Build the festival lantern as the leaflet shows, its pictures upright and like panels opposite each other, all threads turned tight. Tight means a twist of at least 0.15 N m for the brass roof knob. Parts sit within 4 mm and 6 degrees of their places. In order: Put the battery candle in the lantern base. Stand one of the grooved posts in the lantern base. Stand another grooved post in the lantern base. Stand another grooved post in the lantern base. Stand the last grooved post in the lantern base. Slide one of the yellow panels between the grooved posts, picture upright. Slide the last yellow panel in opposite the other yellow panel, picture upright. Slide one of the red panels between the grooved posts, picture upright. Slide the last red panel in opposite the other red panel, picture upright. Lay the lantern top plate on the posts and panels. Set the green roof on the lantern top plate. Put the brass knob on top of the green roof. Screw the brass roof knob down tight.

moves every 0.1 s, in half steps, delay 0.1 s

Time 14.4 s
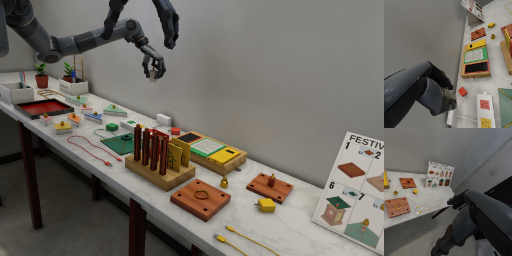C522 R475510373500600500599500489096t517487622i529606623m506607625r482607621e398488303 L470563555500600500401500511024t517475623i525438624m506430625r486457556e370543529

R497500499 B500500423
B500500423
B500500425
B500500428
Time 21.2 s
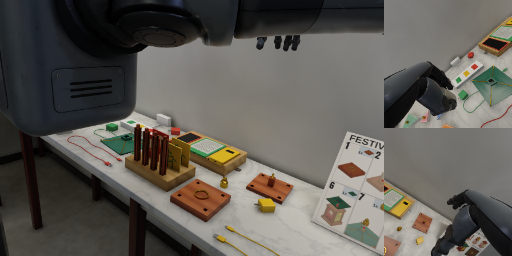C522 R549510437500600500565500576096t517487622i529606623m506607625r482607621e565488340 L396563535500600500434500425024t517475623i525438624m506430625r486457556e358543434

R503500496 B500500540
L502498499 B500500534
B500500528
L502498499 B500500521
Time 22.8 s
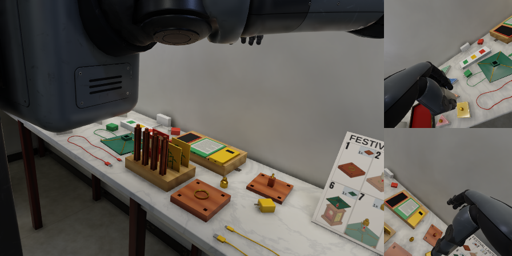C522 R535511452500600500553500585096t517487622i529606623m506607625r482607621e566488357 L378562523500600500447500415024t517475623i525438624m506430625r486457556e349545421

L596506459500498500500t500491498i500502500m500509497
L599508457500498500500t500489497i500503499m500510496
L599506457499498498500t501487497i500503499
L598506458501498497500t501485497i500503499m500512496
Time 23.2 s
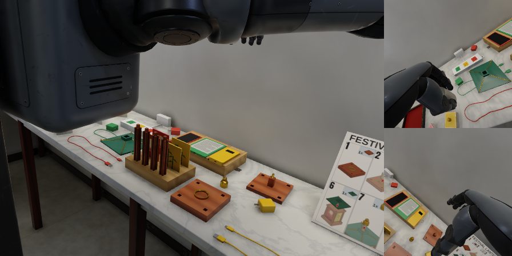C522 R535511452500600500553500585096t517487622i529606623m506607625r482607621e566488357 L399564514500600500449500414022t517474623i525440623m506430624r486457556e352550418

L599504457502498499500t501484496i500503499m500513495
L597502456500498500500t500484496
L597502456500498500500t500483495i500504499m500515494
L599500455500498500500
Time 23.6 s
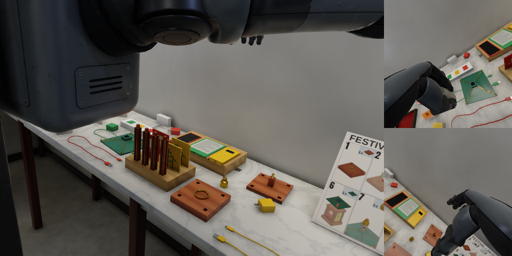C522 R535510452500600500553500585096t517487622i529606623m506607625r482607621e566488357 L420565505500600501450501413020t517473623i525442622m506430624r486457556e357553420

L596498454499498498500
L596496454499498498500
L595492453502498499500
L594490451502498499500
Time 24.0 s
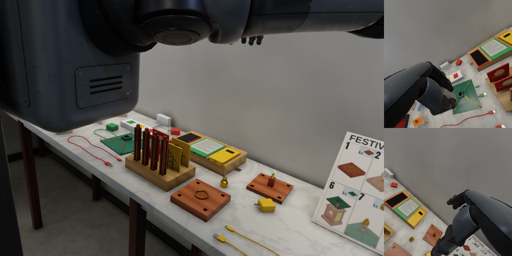C522 R535511452500600500553500585096t517487622i529606623m506607625r482607621e566488357 L442564495501600501452501412020t517473623i524443622m506430624r486457556e366556425

L595490448500498500500
L594490446500498500500
L590492444
L588496440499498498500
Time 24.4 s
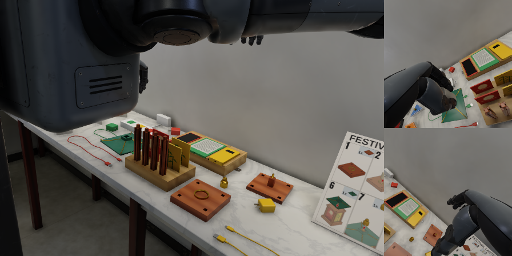C522 R535511452500600500553500585096t517487622i529606623m506607625r482607621e566488357 L463562484501600502454502411020t517473623i524443622m506430624r486457556e380559432

L587498439
L586502435500498500500
L582508432500498500500
L579512432500498500500
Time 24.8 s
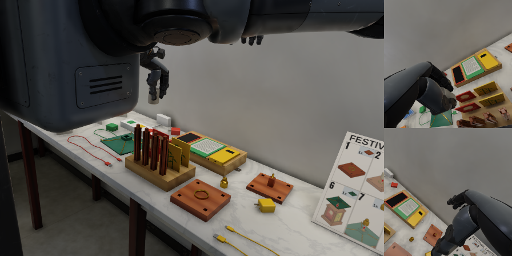C522 R535511452500600500553500585096t517487622i529606623m506607625r482607621e566488357 L482562470501600502456502410020t517473623i524443622m506430624r486457556e396561434

L579516432500498500500i500501500
L577522431502498499500
L574528430502498499500e560502485
L571534429499498498500e556500482
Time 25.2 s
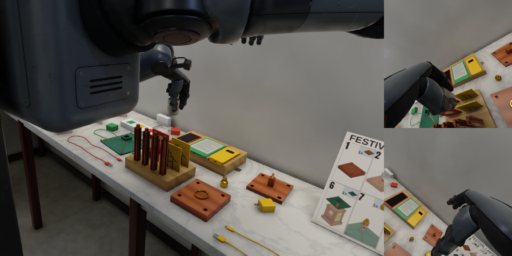C522 R535511452500600500553500585096t517487622i529606623m506607625r482607621e566488357 L499567455501600503457503410020t517473623i524443623m506430624r486457556e410562431

L570542432499498498500
L565550434499498498500
L557558441500496500500
L545566452
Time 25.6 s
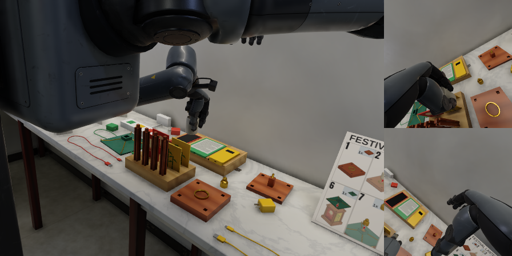C522 R535511452500600500553500585096t517487622i529606623m506607625r482607621e566488357 L514577440501600502459502409020t517473623i524443623m506430624r486457556e421563425

L532568465
L518554482501500497500
L505536493e497500499
L499516498t499486496m500514495
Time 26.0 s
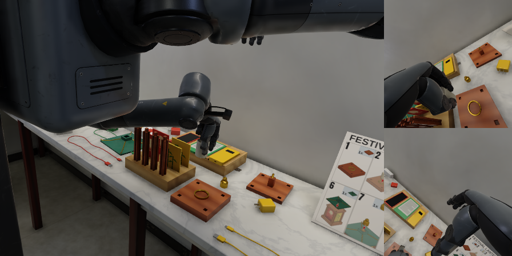C522 R535511452500600500553500585096t517487622i529606623m506607625r482607621e566488357 L521590434501600503460503408020t517473623i524443623m506430624r486457556e423563422

L498504501t498489498i500499500m500513496
hold
hold
L502508499500498500500t500492498i500499501m500509497
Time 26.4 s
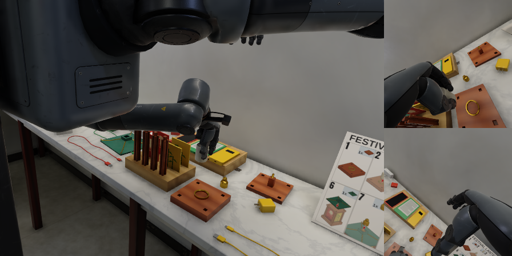C522 R535511452500600500553500585096t517487622i529606623m506607625r482607621e566488357 L521591434502600503460503408021t515474624i525442623m506431625r486457556e422563422

L504520498i500498501
L506536495t501492498
L508550494
L511560492
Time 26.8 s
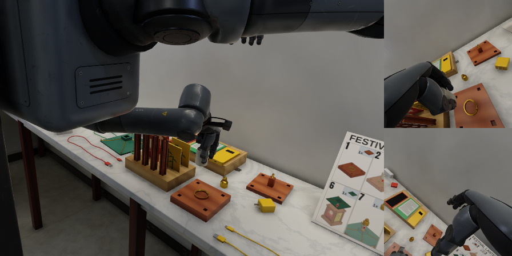C522 R535511452500600500553500585096t517487622i529606623m506607625r482607621e566488357 L522597433501600503461503408023t516475624i525440624m506431625r486457556e423564420

L513566491
L511564492t500490498i500501500
L510558493t500488497i500502499m500510496e509500495
L506540495t500486497i500503499m500511496
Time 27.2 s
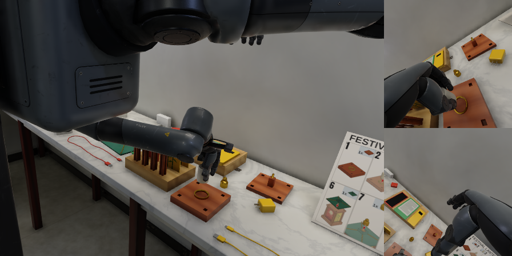C522 R535511452500600500553500585096t517487622i529606623m506607625r482607621e566488357 L524612431501600503461503408023t516475624i525440624m506431625r486457556e424564418

L504524498t501484496i500503499m500512496
L502510499t500487497i500501500
Lt500493498i500498500m500509497
Lt500491498i500499500m500510497
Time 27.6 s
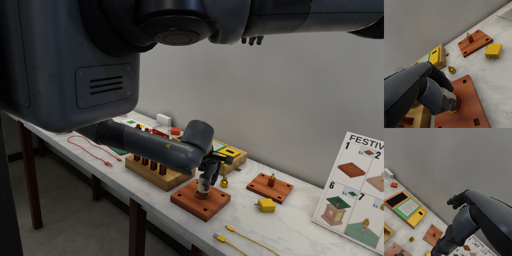C522 R535511452500600500553500585096t517487622i529606623m506607625r482607621e566488357 L525616431502600503461503408021t516474624i524442623m506431625r486457556e425564418

Lt500493498i500498500m500509497
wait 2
L498504501m500508497
L496506500
L496506500
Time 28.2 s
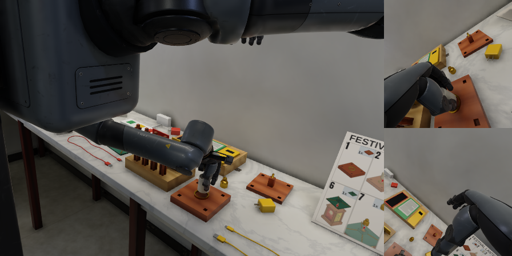C522 R535511452500600500553500585096t517487622i529606623m506607625r482607621e566488357 L525617431501600503461503408023t516475623i525440623m506431624r486457556e425564418

L496506502
L498512501
L499514498
L499516498
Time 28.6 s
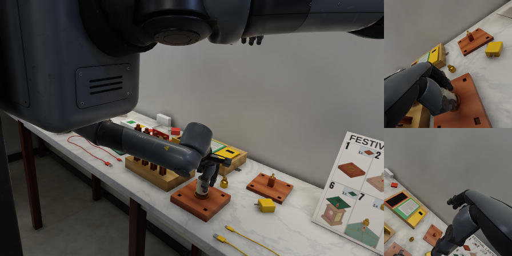C522 R535511452500600500553500585096t517487622i529606623m506607625r482607621e566488357 L525619431501600503461503408023t516475623i525440623m506431624r486457556e424564417

L500516500
L500512500
hold
Lt500490498i500501500m500510497
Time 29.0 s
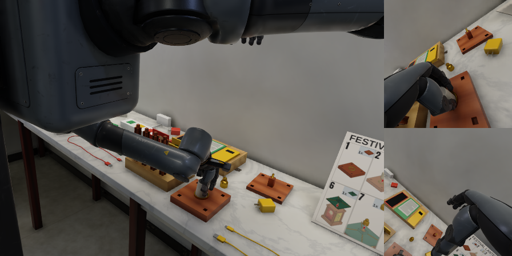C522 R535511452500600500553500585096t517487622i529606623m506607625r482607621e566488357 L525622431502600503461503408023t516475623i525440623m506431624r486457556e425564417

Lt500492499i500500501m500509498
hold
Lt500494499m500506498
Lt500498499i500500499m500502499
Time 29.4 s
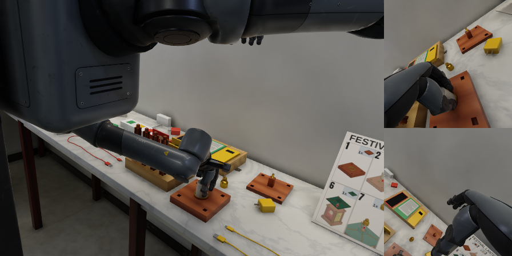C522 R535511452500600500553500585096t517487622i529606623m506607625r482607621e566488357 L525622431501600503461503408023t516475624i525440624m506431625r486457556e425564417

Lt500500499m500499499
L500498500500498500500t500501500i500499500m500499500
Lt500502500i500497500m500498500
Lt500502500i500497500m500498500
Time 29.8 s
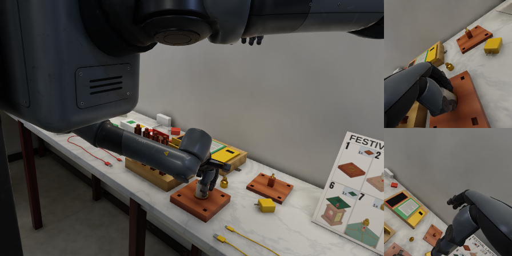C522 R535511452500600500553500585096t517487622i529606623m506607625r482607621e566488357 L525622431501600503462503408025t516476623i525440623m506429625r486457556e425564417

L500500500500498500500t500505500i501492501m500495500r500501502
Lt500507500i501486501m500493500r500501505
Lt501506500i501487501m500495500r500503506
Lr500502506
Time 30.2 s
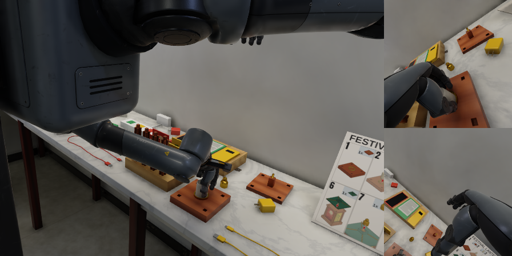C522 R535511452500600500553500585096t517487622i529606623m506607625r482607621e566488357 L525622431501600503462503407040t516482623i526428624m506423625r487458560e425564416

Li500496500r500501505
L500496500t500498500i500501500m500503500r500500504
L500486500
L500472500
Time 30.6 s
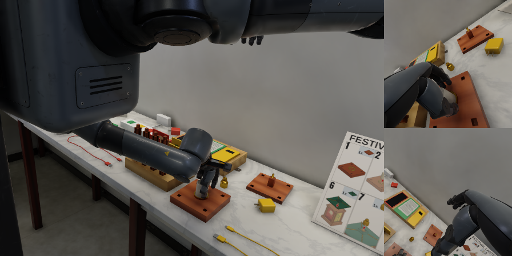C522 R535511452500600500553500585096t517487622i529606623m506607625r482607621e566488357 L525621431501600503462503407043t517483623i526424624m506423625r487460566e425564417

L500446500
L498426501e498496514
L495426503
L488436506
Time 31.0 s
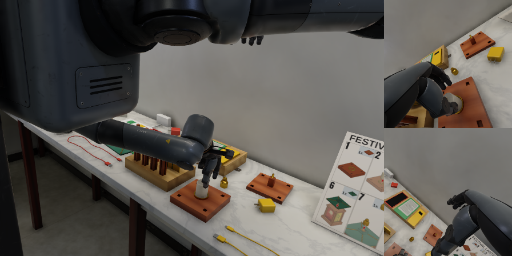C522 R535510452500600500553500585096t517487622i529606623m506607625r482607621e566488357 L524608431502600503462503407040t517482623i526425624m506425625r487460567e424564419

L473442517498500501500
L453446527
L433450540499500503500
L419456547499500503500e435504527
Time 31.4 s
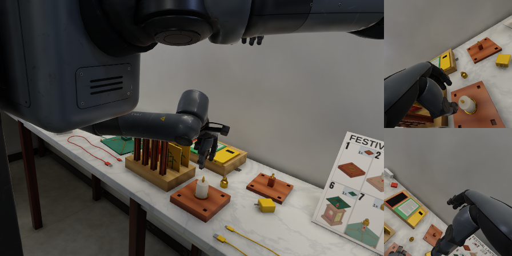C522 R536511452500600500553500585096t517487622i529606623m506607625r482607621e566488357 L517596435501600502462502407040t517482623i526425624m506425625r487460567e416565422

L414460552498498501500e426502527
L413464554498498501500e425500521
L418468550e429496515
L428470544499500503500e438494512
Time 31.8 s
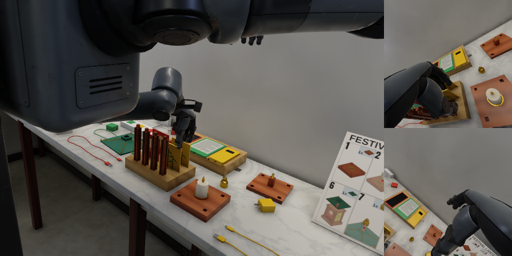C522 R535511452500600500553500585096t517487622i529606623m506607625r482607621e566488357 L498587447501600501463501407040t517482623i526425624m506425625r487460567e399565427

L447478532e455494510
L469488518498500501500
L487496509
hold
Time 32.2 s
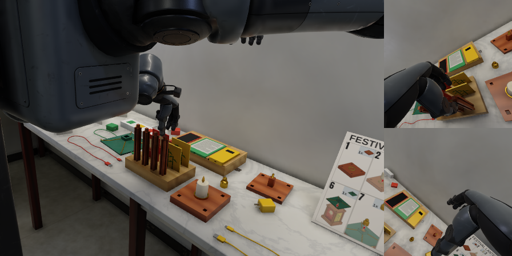C522 R535510452500600500553500585096t517487622i529606623m506607625r482607621e566488357 L487583453500600500463500407040t517482623i526425624m506425625r487460567e392564428

hold
hold
L499506498t500498500i500502500m500503500
L496514497500498500500t500496500i500504500m500505500
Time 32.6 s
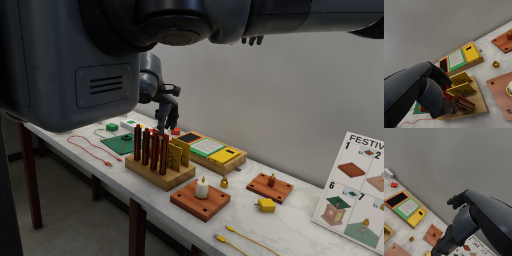C522 R535511452500600500553500585096t517487622i529606623m506607625r482607621e566488357 L488583453500600500463500407040t517482623i526425624m506425625r487460567e392564428

L496528497i500504500
L497538499t500501500i500499500m500501500
L498544501t500495500i500502500m500503499r500500499
L500542500t500499500m500501500r500499500
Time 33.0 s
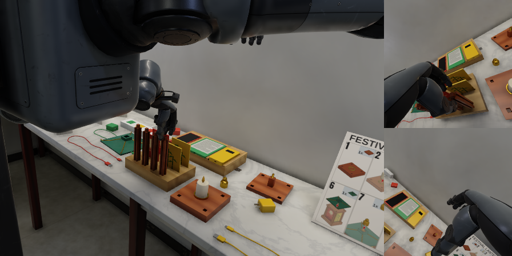C522 R535511452500600500553500585096t517487622i529606623m506607625r482607621e566488357 L487590452500600500464500407034t517479623i526428624m506429625r487460566e390565426

L500532500t500497500i500502500m500502500
L500520500t501490498i500505499m500505499r500500498
L499510498t500499500i500500501m500499500r500500501
Lt500502500i500499500m500498500
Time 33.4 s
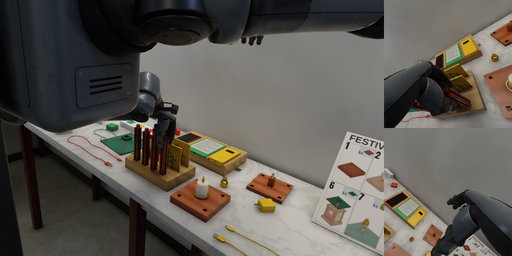C522 R535511452500600500553500585096t517487622i529606623m506607625r482607621e566488357 L487596453500600500464500407023t517472623i525432624m506433624r487459565e389565425

Lt499505501r500500501
hold
Lt500499500i500502500m500502500
Lt500495500i500504500m500504500
Lm500504500
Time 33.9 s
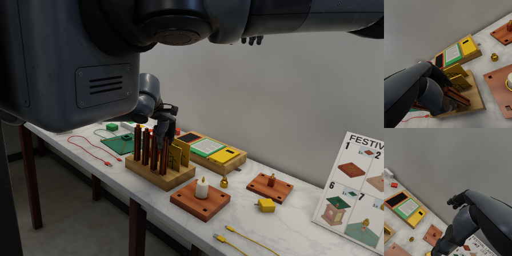C522 R535511452500600500553500585096t517487622i529606623m506607625r482607621e566488357 L487596452500600500464500407028t517476623i526431624m506431624r487460567e389565425

Lt500496500i500504500m500505500
Lt500497500i500504500m500505500
Lt500497500i500504500m500505500
Lt500497500i500504500m500505500
